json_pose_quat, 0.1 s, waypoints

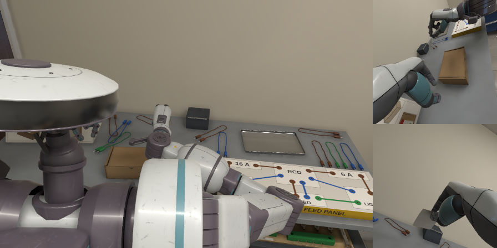R 792 -114 1071, 82 -1 -58, 57 -14 81, 0, tips 22 49 152, 25 65 154, 9 56 78. L 716 192 1027, 0 0 -100, -55 83 0, 13, tips 21 -34 153, 23 -82 155, 8 -54 93. Base. Camera -283 -206 1711, 85 -1 -53, 1 -100 3
{"right": {"position": [0.792, -0.114, 1.071], "rotation": [0.304, 0.673, 0.580, 0.344], "gripper": 0.000, "thumb": [0.022, 0.049, 0.152], "index": [0.025, 0.065, 0.154], "middle": [0.009, 0.056, 0.078]}, "left": {"position": [0.716, 0.192, 1.027], "rotation": [0.001, -0.289, 0.957, -0.001], "gripper": 0.013, "thumb": [0.021, -0.034, 0.153], "index": [0.023, -0.082, 0.155], "middle": [0.008, -0.054, 0.093]}, "base": [0.000, 0.000, 0.000]}

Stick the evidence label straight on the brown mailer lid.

{"right": {"position": [0.707, -0.039, 1.042], "rotation": [0.305, 0.673, 0.579, 0.346], "thumb": [0.024, 0.056, 0.150], "index": [0.026, 0.061, 0.152], "middle": [0.009, 0.056, 0.079]}, "left": {"position": [0.752, 0.157, 1.038], "rotation": [0.000, -0.083, 0.997, -0.003], "gripper": 0.014, "middle": [0.008, -0.054, 0.094]}, "base": [0.000, 0.000, -0.001]}
